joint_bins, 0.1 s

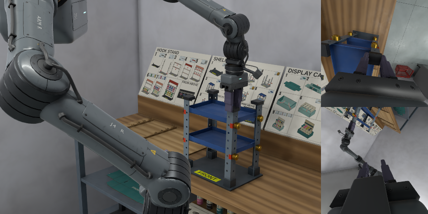R joints 15 63 -52 79 -62 70 128, 312 -283 340, -2 100 0, -74 -2 -68, 38. L joints 89 28 -119 71 -62 8 -94, 566 252 316, -1 1 -100, -75 -66 0, 34. Torso joints 771. Base. Camera 318 -1215 754, -1 96 -28, 100 0 -1

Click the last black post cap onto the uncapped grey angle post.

128 128 128 128 128 128 128 102 127 128 128 127 129 129 127 131 128 128 128 128
